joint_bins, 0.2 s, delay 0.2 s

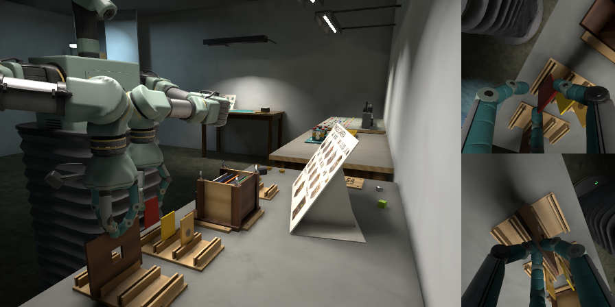R joints 95 60 -102 116 -122 98 86, 433 -308 122, 0 0 -100, -51 86 0, 1, tips 0 -8 145, 11 6 146, -5 1 145. L joints 79 -8 -86 98 -141 119 125, 355 -141 110, 0 0 -100, 49 87 -1, 47, tips 0 34 146, 21 -12 144, -30 -20 147. Torso joints 416. Base. Camera 855 -673 387, -43 88 -22, 90 44 1

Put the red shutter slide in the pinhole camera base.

140 121 133 130 134 142 129 24 128 128 128 128 128 128 128 128 128 140 147 138 141 140 135 121 57 128 128 128 128 128 128 128 128 128 128 128 128 128
